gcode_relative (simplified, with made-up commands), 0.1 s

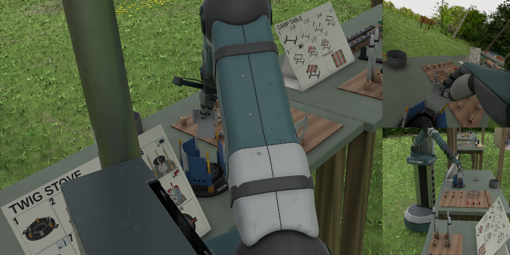R 286 666 180, -17 29 -94, 67 74 11, 0, tips 15 41 124, 21 54 126, 4 54 125. Base. Camera -159 -307 737, 33 81 -49, 90 -43 -10

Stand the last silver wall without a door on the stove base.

G91 G1 X0.3 Y0.0 Z-1.8 A0.1 B0.2 C-0.1 S0.0
